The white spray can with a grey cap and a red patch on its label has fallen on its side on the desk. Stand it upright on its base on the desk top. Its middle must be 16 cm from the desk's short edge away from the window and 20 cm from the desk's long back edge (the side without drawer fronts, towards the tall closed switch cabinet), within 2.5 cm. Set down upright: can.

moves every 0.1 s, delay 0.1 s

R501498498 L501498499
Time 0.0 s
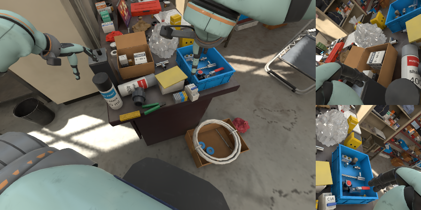C558 R528564328500600500541500591081t513490603i518589604m503590605e580498268 L431577341500600500459500409081t513510603i518411604m503411605e372555269

R500495498 L500495498e499493499
R500488498501500500500e494485496 L500488497501500500500e497480496
R500480497e491475492 L500480497e496468496
R500474496e491472491 L500474497e497464498
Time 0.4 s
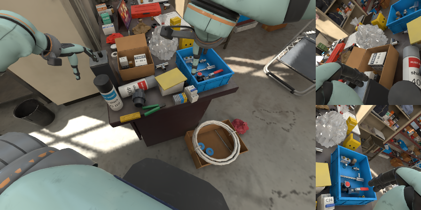C557 R528563329500600500541500591081t513490603i518589604m503590605e578496267 L432577342500600501459501409081t513510603i518411604m503411605e372552270

R500473498e492474492 L500472498e498465500
R501477500e493478495 L501477499e499470500
R501481500e495480496 L501481500e499474500
R502481500e494479496 L501480500e499473500
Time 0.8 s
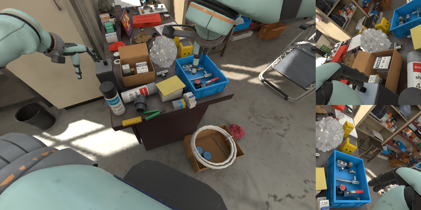C555 R530563334500600500541500591081t513490603i518589604m503590605e578495268 L434576347500600501459501409081t513510603i518411604m503411605e373548274

R501483499e494480497 L501481499e499474500
R501487499e494482499 L501486499500500500500e499476500
R501494499500500500500e494490501 Le500485500
hold
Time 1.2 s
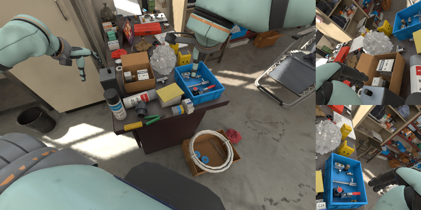C554 R532566337500600500541500591081t513490603i518589604m503590605e577496270 L436580350500600500459500409081t513510603i518411604m503411605e374546277

L501500499
hold
hold
hold
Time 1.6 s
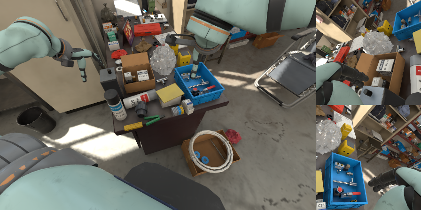C554 R532566337500600500541500591081t513490603i518589604m503590605e577496270 L436580350500600500459500409081t513510603i518411604m503411605e374546277

Re500500500 Le501513502
Le503527505
L500498499e506532508
Le507534507
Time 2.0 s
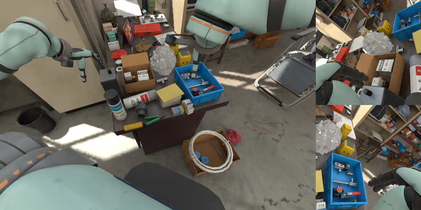C554 R532566337500600500541500591081t513490603i518589604m503590605e577496270 L436580350500600500459500409081t513510603i518411604m503411605e375556279

L501498499e509532508
L505500501500498501500e508516511
L510503503500496502500e505497513
L519506508500492504500e505482521
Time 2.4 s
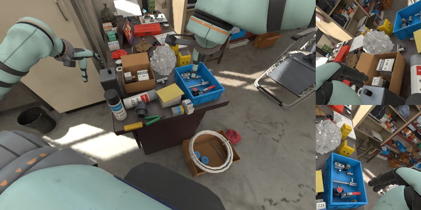C554 R532566337500600500541500591081t513490603i518589604m503590605e577496270 L438581351499600500461500408081t513510603i518411604m503411605e378563283

L528511514500488505500e510471533
L534516518500486506500e518469543
R501499499 L536519520500484507500e530488551
L537520522501483507500e540515552
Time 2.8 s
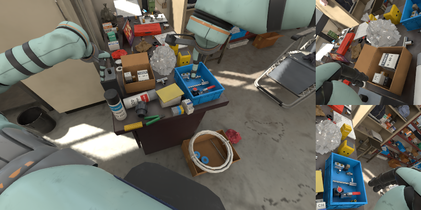C554 R532566337500600500541500591081t513490603i518589604m503590605e577496270 L449587358490599498479496402081t513510603i518411604m503411605e383553295

L540522522501483506500e548530549
L541524522501484507500e555531544
L541525521501485507500e558528537
L541527520502486507500e559525529
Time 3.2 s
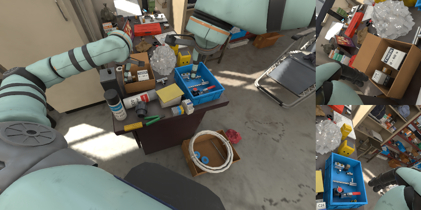C554 R532566336500600500541500591081t513490603i518589604m503590605e576496269 L465598368480598494505495400081t513510603i518411604m503410605e403562316

L540529520502486506500e559523521
L538532519501487506500
L535535517501489505500
L527540514501490504500
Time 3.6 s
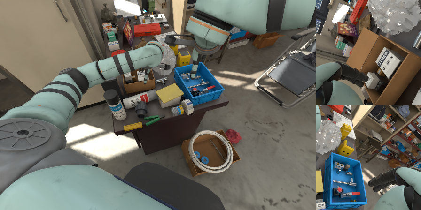C554 R531566336500600500541500591081t513490603i518589604m503590605e576496270 L483615378471595489528497404081t513510603i518411604m503410605e435574327

L518544509501492503500
L506545503501495502500
L497542498502496502500
L494531495
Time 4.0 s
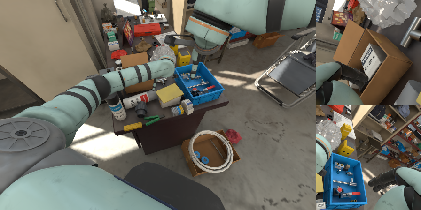C554 R531566336500600500541500591081t513490603i518589604m503590605e576496269 L487634381468594486538500407081t513510603i518411604m503410605e446581325

L495519495
L497508497
L499501498500499500500
hold
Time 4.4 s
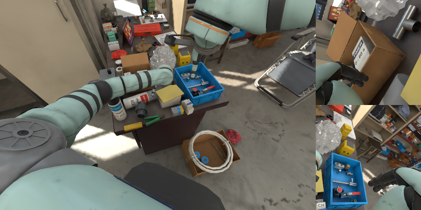C554 R531566336500600500541500591081t513490603i518589604m503590605e576496270 L485640380468594487539500408081t513510603i518411604m503410605e446583324

L500498499500500500500
hold
L500499498t500498501i500502501m500502500
L499502498t500497501m500501500
L497507497t500487503i500508503m500505501
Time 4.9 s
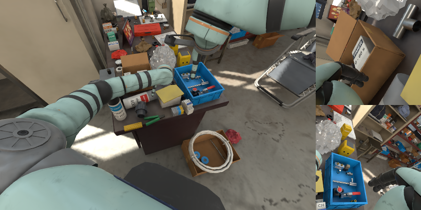C554 R531566336500600500541500591081t513490603i518589604m503590605e576496270 L485641380468594487539500408081t513509604i518412605m503412605e446583324

L495515496t500498501i500502501m500503500
L492522496t500489502i500506501m500504500
L491524496t500504499i500498499m500500499
L492522495
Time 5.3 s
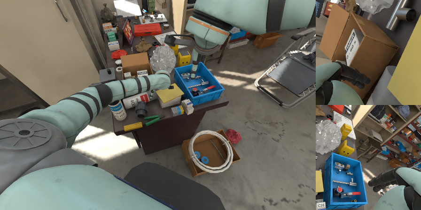C554 R531566336500600500541500591081t513490603i518589604m503590605e576496270 L482650379468594486539500408071t513501606i518418606m504415605e446586322

L494518496m500499500e501504498
L495515496t500500499i500502500m500503500e501502499
L495511497t500493500i500509500m500509500
L497508497t500488500i500513500m500512500
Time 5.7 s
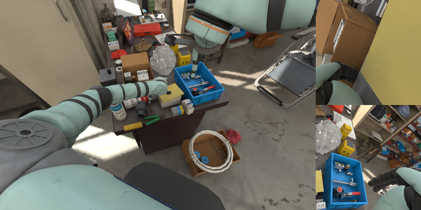C554 R531566336500600500541500591081t513490603i518589604m503590605e576496270 L479657378468594486539500408075t513504605i518417605m504416605e445587321

L498504498t500489500i500511500m500512500
Lt500497500i500502500m500502500
Lt500487500i500508500m500505500
Lt501476497i500515499m500508499
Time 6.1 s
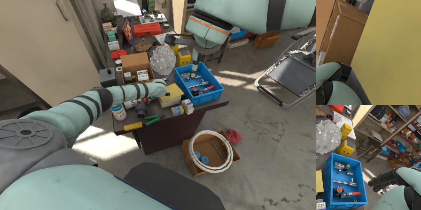C554 R531566336500600500541500591081t513490603i518589604m503590605e576496270 L479659378468594486539500408052t513493605i518429605m504427605e446588321

Lt502468493i499521497m500512498
Lt502476495i499516498m500509499
L501496498t501485498i500510499m500505499
L501495497t500492499i500505500m500503499
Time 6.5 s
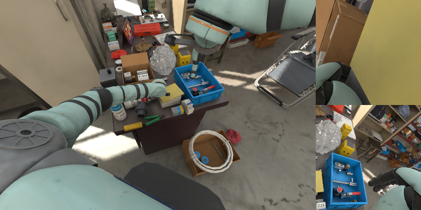C554 R531566336500600500541500591081t513490603i518589604m503590605e576496269 L479659377468594486539500408045t513488604i517432605m504430605e445588320

L501495498t499496500i500502500m500501500
Lt499498500i500501500m500501500
Lt499500500i500500501m499500500
Lt499500500i500499500
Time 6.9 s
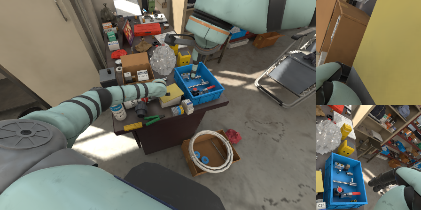C554 R531566336500600500541500591081t513490603i518589604m503590605e576496269 L479659377468594487539500408049t513491605i518430605m504429605e445588321

Lt500497500i500502500m500501500
Lt501485498i500510499m500505499
Lt502473495i499517498m501509498
Lt502469493i499519497m500511498
L500497499500499500500t502468492i499522496m500514498
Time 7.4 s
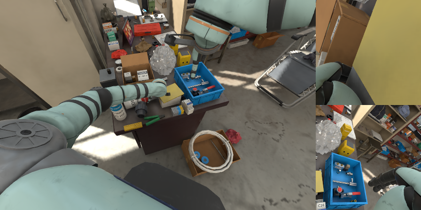C554 R531566336500600500541500591081t513490603i518589604m503590605e576496269 L479659377468594486539500408045t513489604i518432605m504430605e445588320

L499496500500498500500t502468491i500523495m500515497
L498495502500495500500
L496494506500491500500i500521496
L495491509501489500500
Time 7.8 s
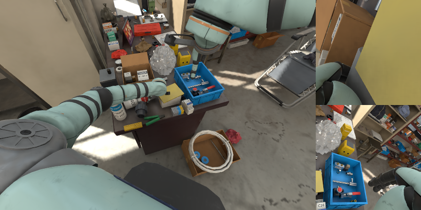C554 R531566336500600500541500591081t513490603i518589604m503590605e576496269 L478658379470594484544499410043t513488604i518434604m504431605e447588321

L495483509502489498500
L496476507503491496500
L499468504505495494500
L500464501506499492500
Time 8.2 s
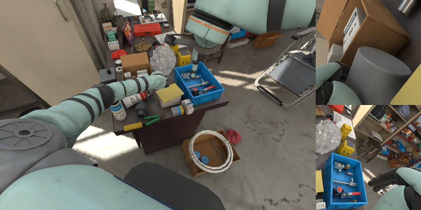C554 R531566336500600500541500591081t513490603i518589604m503590605e576496269 L476651382477596484557500418043t513488604i518434605m504431605e444585322

L500471499505500493500
L500482498503500496500
L501490498
L502495499
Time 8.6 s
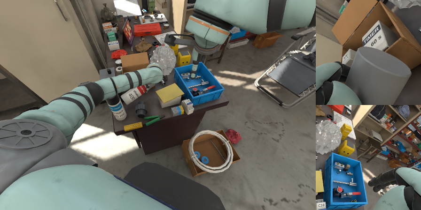C554 R531566336500600500541500591081t513490603i518589604m503590605e576496269 L477641383486599490557500418043t513488604i518434605m504431605e438584323

hold
hold
L500497498
hold
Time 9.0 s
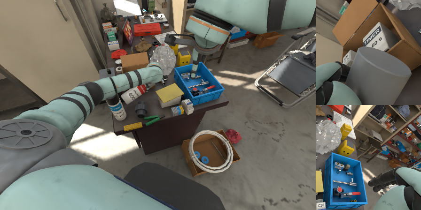C554 R531566336500600500541500591081t513490603i518589604m503590605e576496269 L477641383486598490557500418043t513488604i518434605m504431605e438583323

L500498498
L500498498
hold
hold
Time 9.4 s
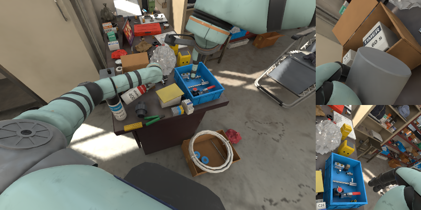C554 R531566336500600500541500591081t513490603i518589604m503590605e576496269 L477641383486598490557500418043t513488604i518434605m504431605e438584323

L500494498502500499500e498496502
L500491497504499498500
L499486497507498496500
L499482496511498494500
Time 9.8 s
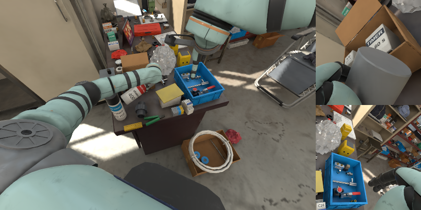C554 R531566336500600500541500591081t513490603i518589604m503590605e576496269 L477640383489599494558502419043t513488604i518434605m504431605e436583323

L498480496514498492500
L499479497515497491500
L499479497515496491500
L499480497515496491500
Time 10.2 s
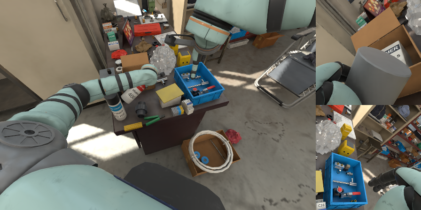C554 R531566336500600500541500591081t513490603i518589604m503590605e576496269 L477630383503598519563512423043t513488604i518434605m504431605e425583319

L498481497514496491500
L498482497514495491500
L497483498514495491500e491508491
L497484498514495490500e494517486
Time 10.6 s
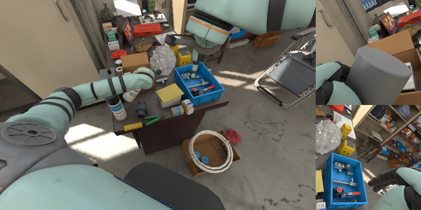C554 R531566336500600500541500591081t513490603i518589604m503590605e576496269 L476623383516590540571519432043t513488604i518434604m504431605e419585316

L498486498514494490500e498523482
L498488498514493490500e502524481
L498489497513493490500e505524480
L499491497513493490500e507524479
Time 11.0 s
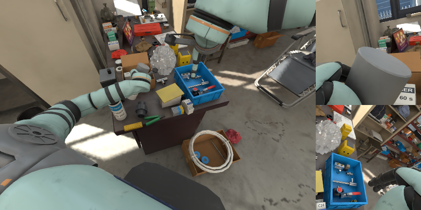C554 R531566336500600500541500591081t513490603i518589604m503590605e576496269 L475617383525576560580519443043t513488604i518434604m504431605e418595307

L500493497513493489500e510524479
L500495496513493489500e512524478
L500497496512492489500e515523478
L500500495512492488500e517522478
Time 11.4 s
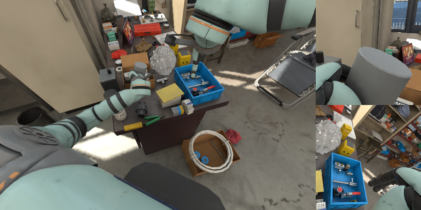C554 R531566336500600500541500591081t513490603i518589604m503590605e576496270 L474616383529561574587515454043t512488604i518434604m504431605e422603299

L501506495512492488500e519521476
L502511494511492488500e523520476
L503516494509491489500t504470492m500514496e531520471
L503521494508491491500e541521467
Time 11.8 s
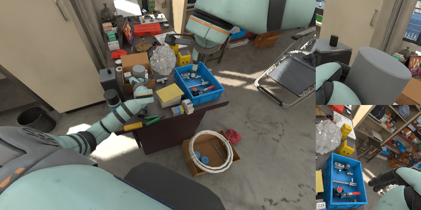C554 R531566336500600500541500591081t513490603i518589604m503590605e576496270 L475621382528541587595502469040t512486603i518435604m504432605e434615285

L503519494506493494500e537515472
L503515495503496497500e527508481
L502507497e515503491
hold
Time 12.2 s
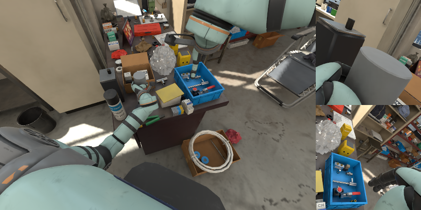C554 R531566336500600500541500591081t513490603i518589604m503590605e576496270 L475628381524534591597498475040t512487604i518435604m503433605e445619276

hold
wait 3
L501497499
L501496499
Lt505469492
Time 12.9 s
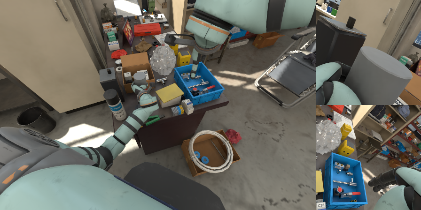C554 R531566336500600500541500591081t513490603i518589604m503590605e576496270 L475628381524534591597498475040t512487604i518435604m503433605e445619276

hold
hold
L501498499
L502500501502500498500e509500498
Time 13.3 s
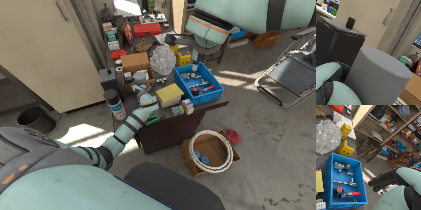C554 R531566336500600500541500591081t513490603i518589604m503590605e576496270 L475627381524534591597498475041t513487604i518435604m503433605e446619276

L502501501e512501496
L501502499e508501497
L500502498e504501498
L500502498e504500499
